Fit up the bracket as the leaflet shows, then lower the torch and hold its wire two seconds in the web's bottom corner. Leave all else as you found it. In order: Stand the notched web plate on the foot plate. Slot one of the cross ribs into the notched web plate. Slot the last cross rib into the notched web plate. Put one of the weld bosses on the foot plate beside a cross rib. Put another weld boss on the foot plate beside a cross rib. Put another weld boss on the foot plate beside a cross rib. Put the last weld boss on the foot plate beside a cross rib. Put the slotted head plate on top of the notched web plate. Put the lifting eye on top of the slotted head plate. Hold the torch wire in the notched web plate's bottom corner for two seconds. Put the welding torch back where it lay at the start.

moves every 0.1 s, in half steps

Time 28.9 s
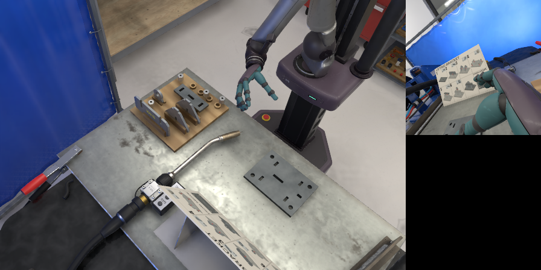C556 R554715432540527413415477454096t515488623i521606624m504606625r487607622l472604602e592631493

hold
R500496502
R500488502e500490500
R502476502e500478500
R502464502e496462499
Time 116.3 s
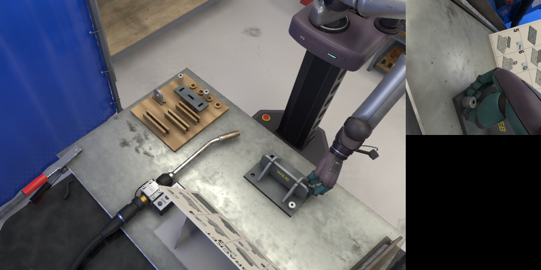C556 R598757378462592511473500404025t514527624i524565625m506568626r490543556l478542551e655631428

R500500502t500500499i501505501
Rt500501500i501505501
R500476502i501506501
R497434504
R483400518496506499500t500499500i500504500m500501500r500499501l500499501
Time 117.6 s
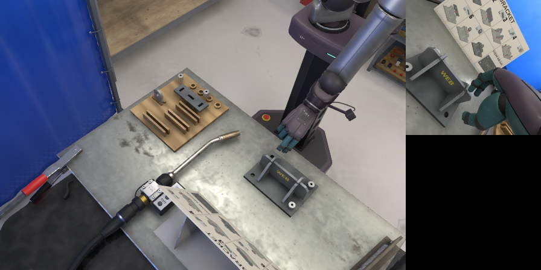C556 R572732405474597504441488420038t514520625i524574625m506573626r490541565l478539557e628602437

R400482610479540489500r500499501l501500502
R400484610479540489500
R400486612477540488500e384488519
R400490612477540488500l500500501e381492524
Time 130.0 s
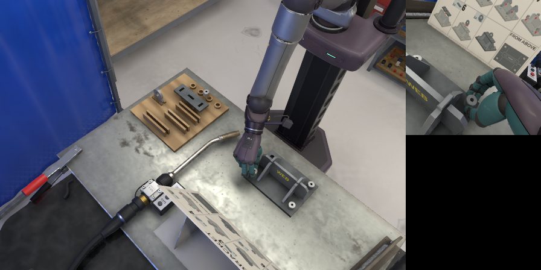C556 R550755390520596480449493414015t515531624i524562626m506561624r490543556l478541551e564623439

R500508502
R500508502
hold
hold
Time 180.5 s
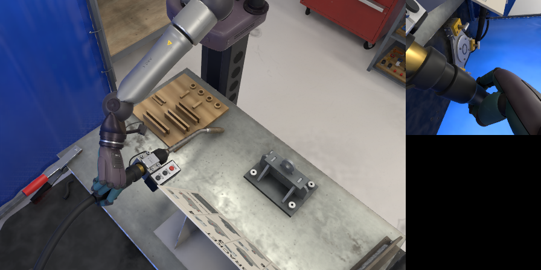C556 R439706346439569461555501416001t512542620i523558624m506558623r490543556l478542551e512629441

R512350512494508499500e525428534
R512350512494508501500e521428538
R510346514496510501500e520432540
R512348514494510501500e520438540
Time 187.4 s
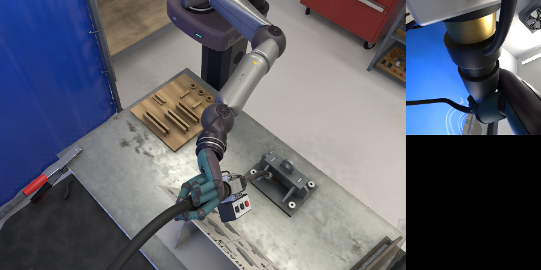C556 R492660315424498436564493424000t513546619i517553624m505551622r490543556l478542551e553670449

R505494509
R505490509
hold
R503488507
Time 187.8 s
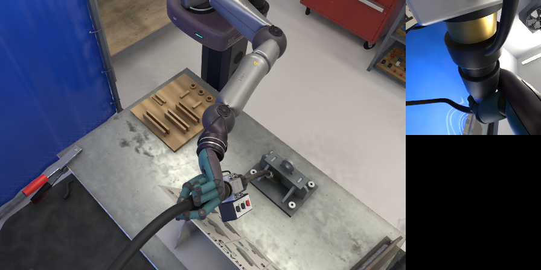C556 R493661316423498436564493424000t513546619i517553624m505551622r490543556l478542551e554670450

hold
hold
hold
hold
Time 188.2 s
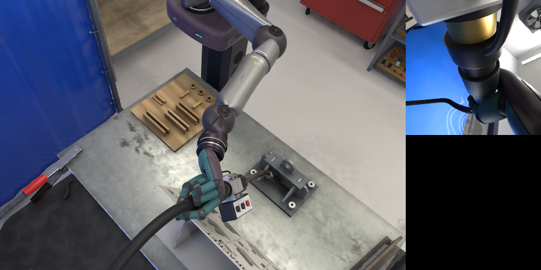C556 R493661316423498436564493424000t513546619i517553624m505551622r490543556l478542551e554670450

hold
hold
hold
hold
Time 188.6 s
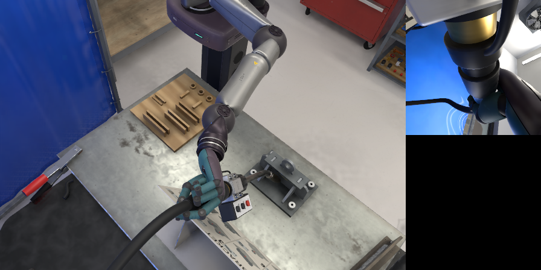C556 R493661316423499436564493424000t513546619i517553624m505551622r490543556l478542551e554670450

hold
hold
hold
hold
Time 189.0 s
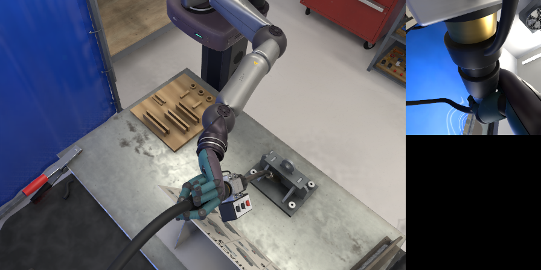C556 R493661316423498436564493424000t513546619i517553624m505551622r490543556l478542551e554670450

hold
hold
hold
hold
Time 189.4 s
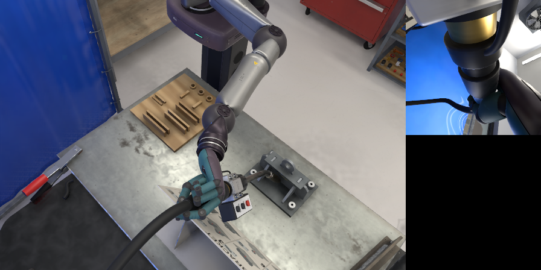C556 R493661316423498436564493424000t513546619i517553624m505551622r490543556l478542551e554670450

hold
hold
hold
hold
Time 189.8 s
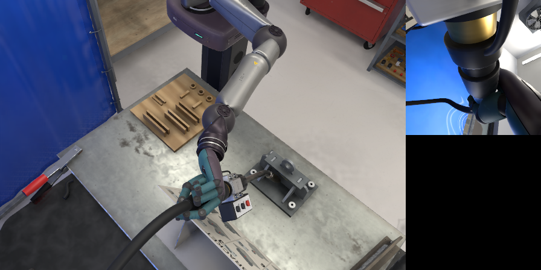C556 R493661316423498436564493424000t513546619i517553624m505551622r490543556l478542551e554670450

hold
hold
hold
hold
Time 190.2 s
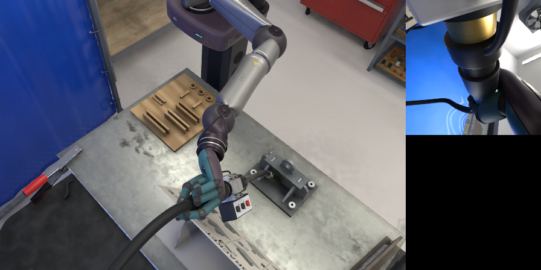C556 R493661316423498436564493424000t513546619i517553624m505551622r490543556l478542551e554670450

R502480502
R496472497
R486450488
R473430480
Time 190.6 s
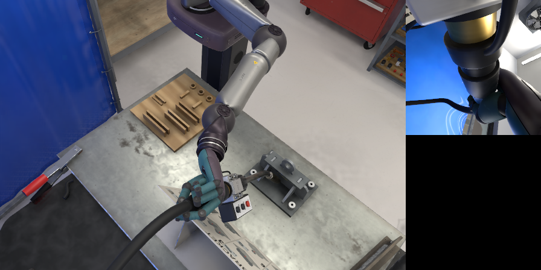C556 R492659315424498436564493424000t513546619i517553624m505551622r490543556l478542551e553668449

R465414474
R466404473
R469390477
R472376484
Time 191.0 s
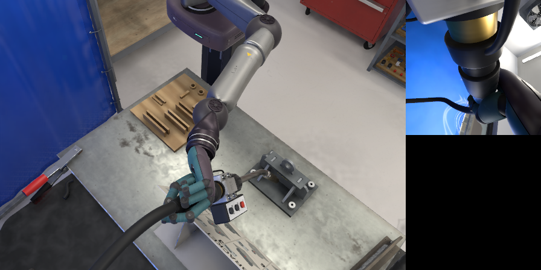C556 R487647309423498436564493423000t513546619i517553624m505551622r490543556l478542551e546655444

R473364494498498500500
R467364505501500496500
R449390531506504487500
R433426554514508478500
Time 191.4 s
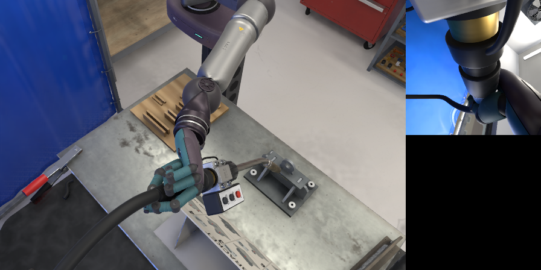C556 R480630309422501437562493422000t513546619i517553624m505551622r490543556l478542551e537633445

R435462565516508476500e432360546
R448486563515506478500e435388545
R459500556513506480500e433412540
R462508553511508479500e404412546
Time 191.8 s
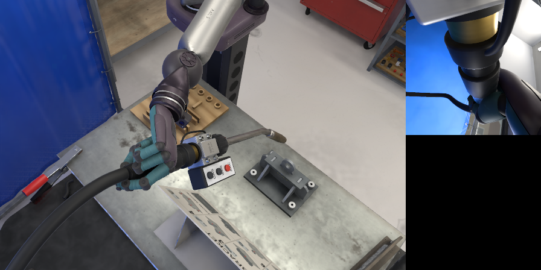C556 R469629317420517442558494418000t513546619i517553624m505552622r490543556l478542551e527612453

R464502549509506483500e382414545
R471496546506506485500e380428544
R473494546506506487500e393444538
R474498549510506485500e403454536
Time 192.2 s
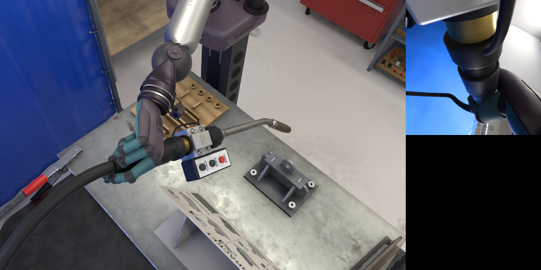C556 R463632322420526446554493416000t513546619i517553624m505552622r490543556l478542551e512602458

R479498547510504485500e419466530
R477500543508504485500e431476526
R462514553513508480500e413480529
R441528566518512472500e396482535
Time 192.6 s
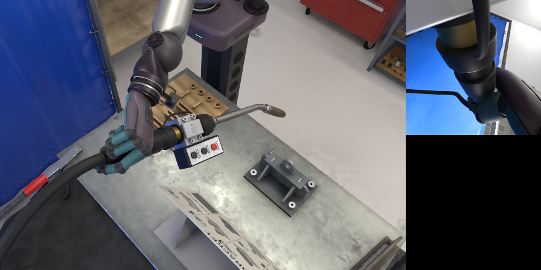C556 R459634327420533449552495415000t513546619i517553624m505552621r490543556l478542551e501597463

R430546574521512467500e385488535
R430560574522512463500e388498531
R442574564522508463500
R451586553520508463500
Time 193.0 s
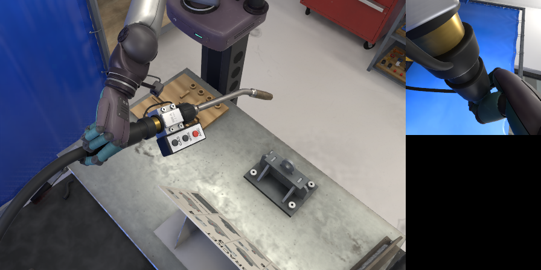C556 R447646339425553461545498411000t514545620i517553624m505552621r490543556l478542551e485595469

R457594546520506465500
R461596541517506466500
R473578530514506474500
R486554522
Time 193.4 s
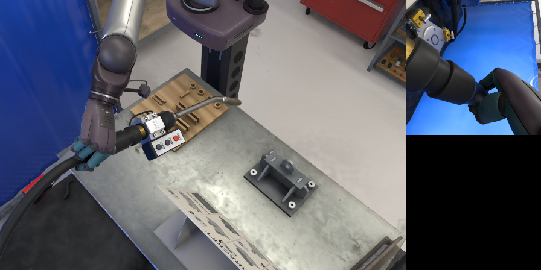C556 R439664345434568468544499410000t514544620i517554624m505551621r490543555l478542551e472599470

R498524514504504488500
hold
hold
hold
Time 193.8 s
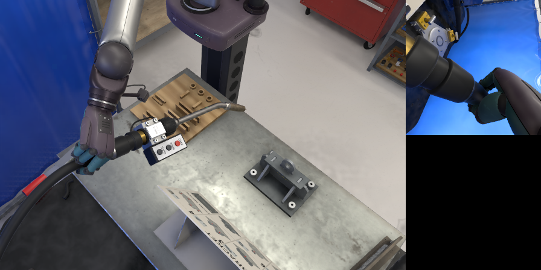C556 R439669346435570469543499410000t514544620i517554624m505551621r490543555l478542550e471600469

R503488507
hold
hold
hold
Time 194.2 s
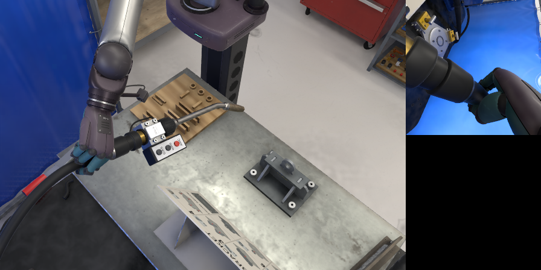C556 R439669346436570469543499410000t514544620i517554624m505551621r490543555l478542550e471601469

hold
hold
hold
hold
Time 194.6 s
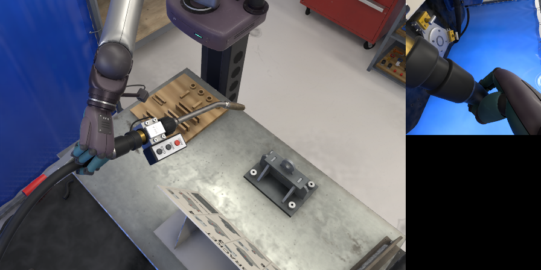C556 R439669346436570469543499410000t514544620i517554624m505551621r490543555l478542550e471601469

hold
hold
R503526507
R503566507501504496500
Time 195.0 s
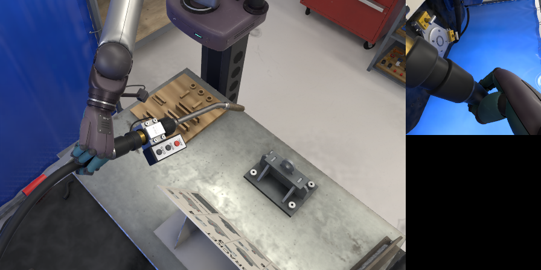C556 R439669345436570469543499410000t514544620i517554624m505551621r490543555l478542550e471601469

R503602507503506494500
R504614503
R503610505501506496500
R503600505
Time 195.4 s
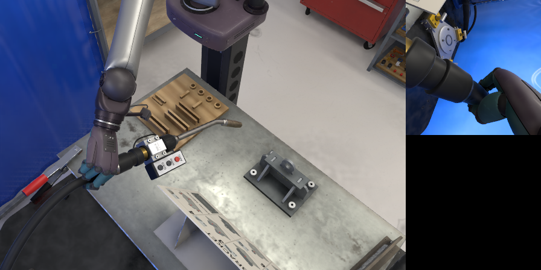C556 R438688345436570470541499409000t514544621i517554624m505550620r490543555l478542550e476606461

R505584507
R505572507
R503564507
R501562508
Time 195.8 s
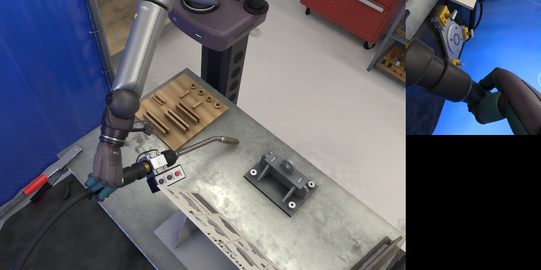C556 R438702345435570470541499409000t515543621i517554624m505550620r490543554l478542550e485612452

R501566506503502494500
R497574504503500494500
R492586497503494494500
R485596492503488496500e452580472
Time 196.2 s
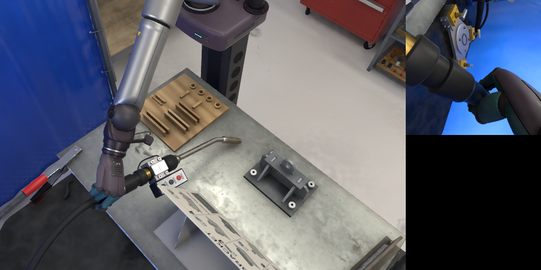C556 R438715344436570469542499409000t515544620i517554624m505550620r490543555l478542550e486621447

R483604489501486496500e443590475
R483608489501484496500e441598479
R489606494500486498500e446596484
R490602497500488498500e455594489
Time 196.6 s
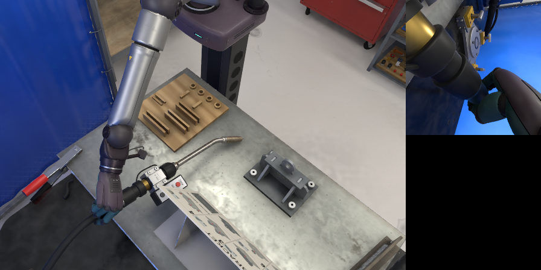C556 R435733340439571465550500413000t515545620i517554624m505551621r490543555l478542551e478635443

R496598499500490500500e465594489
R500596502500490500500e473594490
R502594502498492500500e479594495
R501590504498492500500i502482493m501494497e480594497
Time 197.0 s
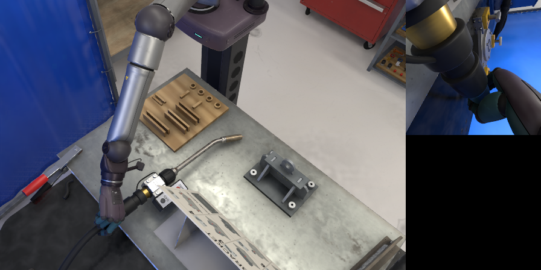C556 R434748339441571462554500416000t515546620i517555624m505551621r490543555l478542551e474650441

R503572505e486578500
R503552507m500493496e490558500
R505528509t503521489i502481492
R505512509
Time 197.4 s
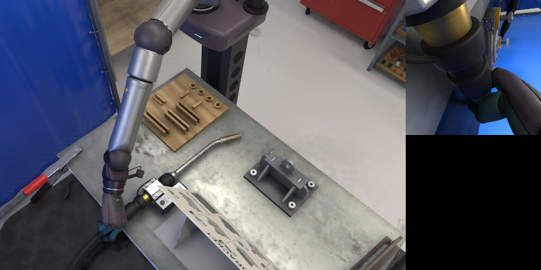C556 R434760338442571460556499417000t516546620i519554625m505550621r490543555l478542551e472661441

R505504509
Rt502522489i496483493m500493497
hold
hold
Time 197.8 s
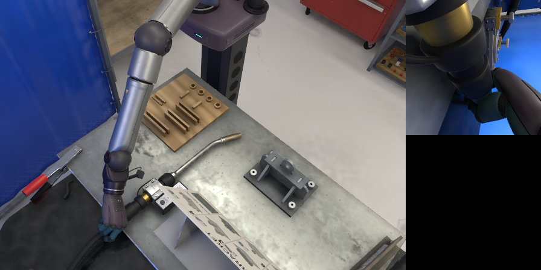C556 R434760338442571459556498417000t517545620i526551625m505549621r490543555l478542551e472662441

R503506509504498503500
Rt501514494i495492497m500501500r500499502l500500501
Rt499491502i498510501m501517504r500496504l501498505
Rt498470504i501527501m501525504r500498508l501497506
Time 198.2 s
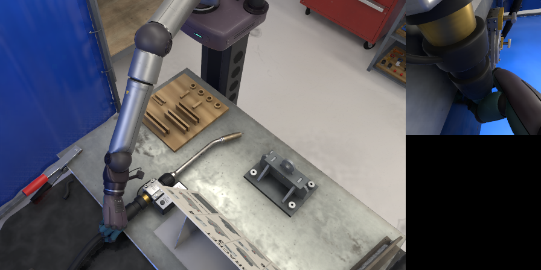C556 R434761338442571460556500417000t517544621i524554626m506553622r490542557l478541552e472663441

R503496509t498465503i500528500m501528503r500499505l501498506
Ri500525499m500524501r500500503
Rt499490500i498518497m500519499r500500502
Rt500498500i499505499r500500502l500500502
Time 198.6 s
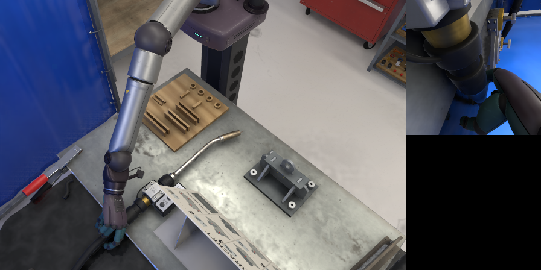C556 R434761338442571460557500418060t515511624i524585625m506586625r490540563l479539558e472662441

Ri500498500m500499500r500500502
Ri500495501m500494501r500500502
hold
R505494507i500499501
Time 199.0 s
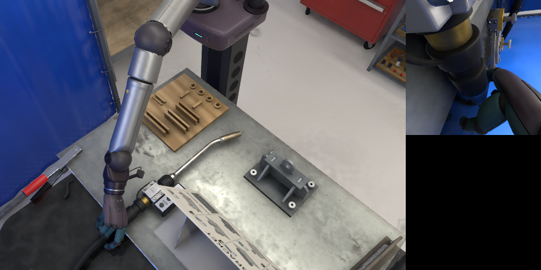C556 R434761339442571460557500418058t515511624i523583625m506584625r490540566l479539560e472662441

R509486509
R518470515
R525454520
R535440526
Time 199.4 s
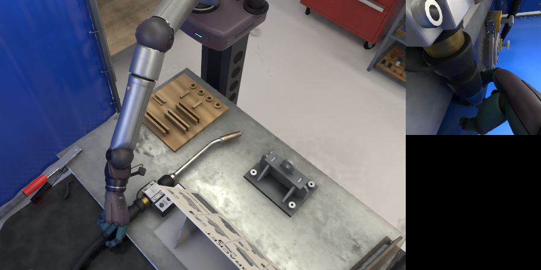C556 R436758340442571460557500418057t515511624i524583626m506583625r490540566l479539560e474657440

R538430532
R542418543
R546406558500500500500
R548396568
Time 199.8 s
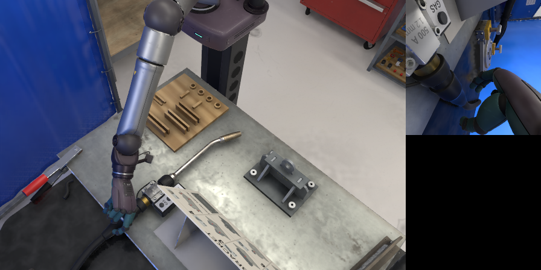C556 R442746346442571460557500418057t515511624i524583626m506583625r490540566l479539560e482641440

R549392574
R549390576
R551390577
R551390579
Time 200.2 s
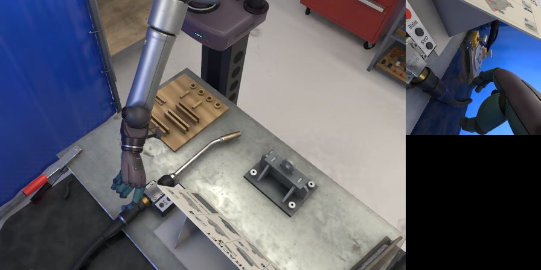C556 R449731356442570459557500418057t515511624i524583626m506583625r490540566l479539560e490620446

R549394576
R538418558
R523452536
R510480516
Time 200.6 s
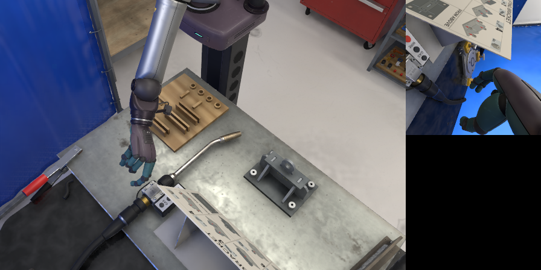C556 R457715367442571460557500418057t515511624i524583626m506583625r490540566l479539560e496605455

hold
hold
hold
hold
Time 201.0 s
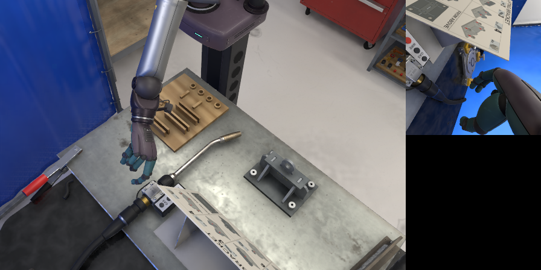C556 R457714368442571460557500418057t515511624i524583626m506583625r490540566l479539560e496605456

hold
hold
hold
hold
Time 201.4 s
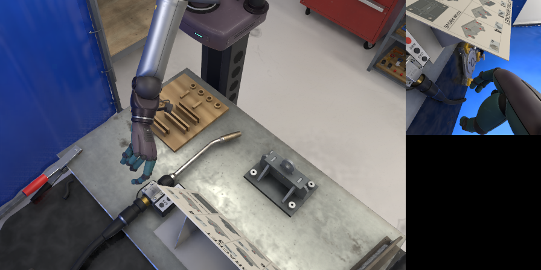C556 R457714368442571460557500418057t515511624i524583626m506583625r490540566l479539560e496605456

hold
hold
hold
hold
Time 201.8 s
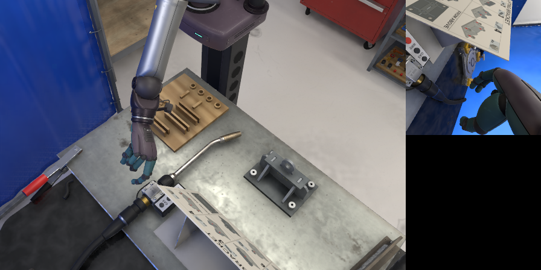C556 R457714368442571460557500418057t515511624i524583626m506583625r490540566l479539560e496605456

hold
hold
hold
hold
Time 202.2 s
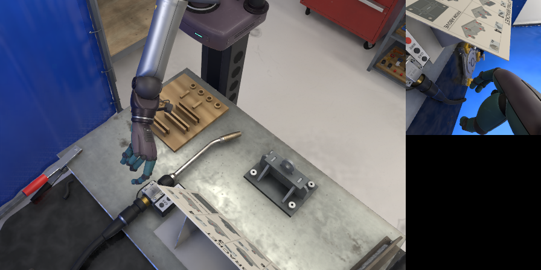C556 R457714368442571460557500418057t515511624i524583626m506583625r490540566l479539560e496605456

done
